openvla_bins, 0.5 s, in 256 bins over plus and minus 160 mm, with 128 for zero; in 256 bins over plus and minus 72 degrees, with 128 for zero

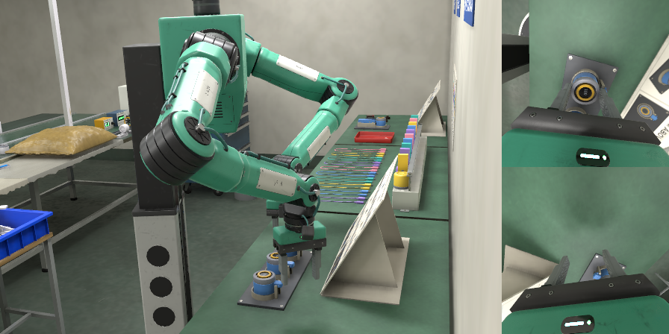R 113 249 1259, 4 96 27, -96 12 -27, 66. L 107 205 1588, 4 96 26, 97 2 -24, 55. Base. Camera 684, -5 -96 -26

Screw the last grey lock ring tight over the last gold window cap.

128 128 128 128 128 128 153 129 128 128 132 233 157 104 128 128 128
